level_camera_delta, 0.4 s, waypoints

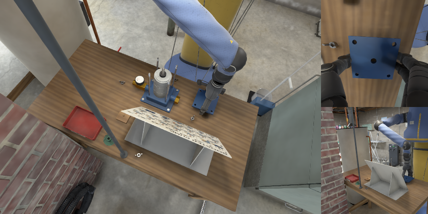R 291 873 440, 0 100 0, 41 0 91, 108, tips 0 -69 177, 15 61 178, -15 62 178. Base. Camera 900, 5 91 42, 100 -6 0

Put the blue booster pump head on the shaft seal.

R495466501500500500486t500514501i500489500m500489500 B500500500
